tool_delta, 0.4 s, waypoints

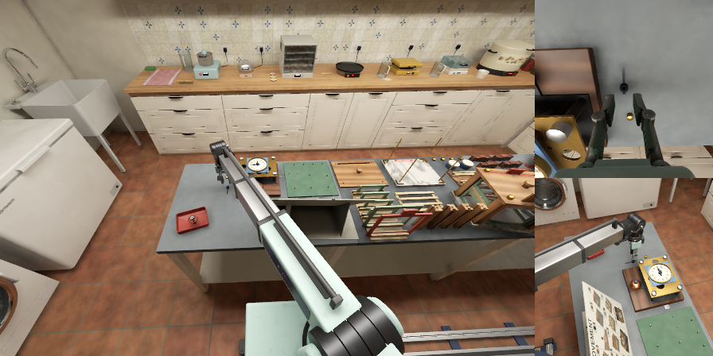R -230 834 741, 0 100 0, -100 0 -5, 30. Base. Head -2 48. Camera 900, 0 74 67, 100 0 0

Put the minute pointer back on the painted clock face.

R500500548500500501500 B500500500
